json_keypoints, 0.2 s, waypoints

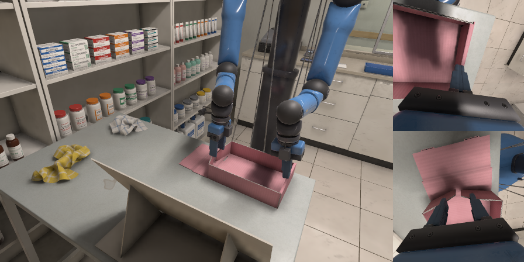R 480 -60 889, 0 0 -100, -100 5 0, 52. L 490 206 896, 1 18 -98, 4 98 18, 0. Base. Camera 1242 256 1439, -76 -41 -50, -50 87 4
{"right": {"points": [480.3, -60.2, 1009.0, 516.3, -62.2, 889.0, 444.3, -58.6, 889.0]}, "left": {"points": [488.8, 184.4, 1013.9, 490.1, 215.5, 897.6, 489.2, 195.8, 894.1]}, "base": [0.0, 0.0, 0.000]}

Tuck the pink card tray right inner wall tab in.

{"right": {"points": [481.5, -59.6, 1006.8, 517.6, -60.9, 886.8, 445.5, -58.4, 886.8]}, "left": {"points": [488.9, 185.1, 1004.1, 490.1, 215.5, 887.6, 489.2, 195.8, 884.1]}, "base": [0.1, -0.1, 0.000]}
